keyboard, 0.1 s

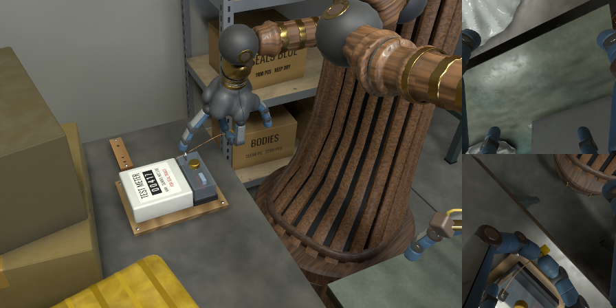R -4 708 931, -8 97 22, 40 23 -89, 4, tips 0 -12 161, 115 0 177, 0 12 161, -115 0 177. L 345 528 345, 0 100 0, -71 0 71, 195, tips 0 110 179, 110 0 179, 0 -110 179, -110 0 179. Camera 793, 1 64 77, 100 -1 0

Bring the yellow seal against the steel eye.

R> a2 f1 s1 k1 x4
